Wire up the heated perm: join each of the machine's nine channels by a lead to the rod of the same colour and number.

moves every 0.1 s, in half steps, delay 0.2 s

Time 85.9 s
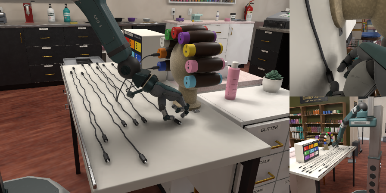C521 R530587428534573441589496545013t517527606i517567608m507544574e438476455

hold
hold
hold
R498512499
R497524501
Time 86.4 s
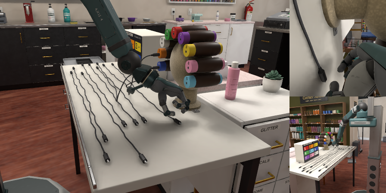C521 R531585427534573441589496545013t517527606i517567608m507544574e439473455

R497534501
R502532501
R502522501
R499510502
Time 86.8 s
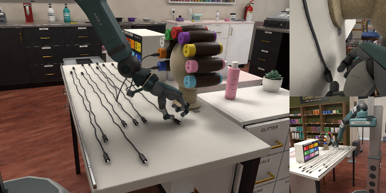C521 R530591427534573441589496545013t517527606i517567608m507544574e435482456

R499502502
hold
hold
hold
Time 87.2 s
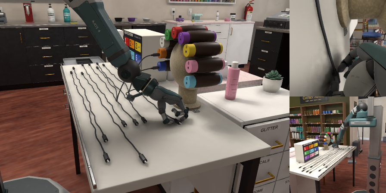C521 R530592428534573441589496545013t517527606i517567608m507544574e434484456

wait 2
R500488500
R500478500
R500474500
R500480500
R500486500
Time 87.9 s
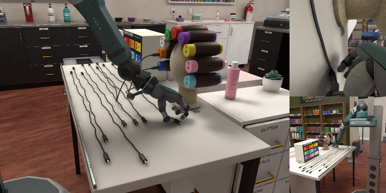C521 R530589428534573441589496545013t517527606i517567608m507544574e437478455

hold
hold
hold
hold
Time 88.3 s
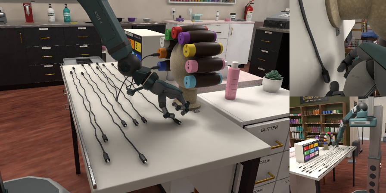C521 R530587428534573441589496545013t517527606i517567608m507544574e438476455

hold
Re510492498
Re515490496
Re517488497
Re517488497
Re517488497
Re517488497
Re517488497
Re517488497
Re517488497
Re517488497
Re517488497
Re517488497
Re517488497
Re517488497
R500498500e510492498
Re517488497
Re512490497
Re507494499
Re505496498
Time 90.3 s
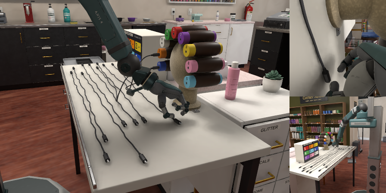C521 R530587428534573441589496545013t517527606i517567608m507544574e439474455

hold
hold
R486494496
R472486489500502500500
R456472481500506500500
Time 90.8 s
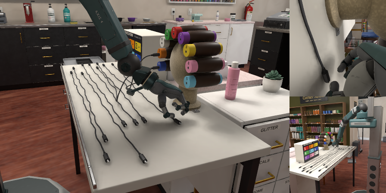C521 R530587428534573441589496545013t517527606i517567608m507544574e440473454

R447456477500506500500
R452434480500506500500
R464418483
R481410489
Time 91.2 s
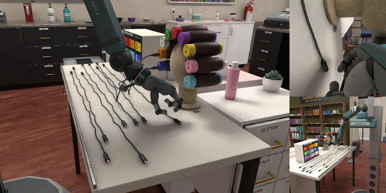C521 R520578424532573440591495542013t517527606i517567608m507544574e443458451

R493410492
R500420496
R499436497
R501454498
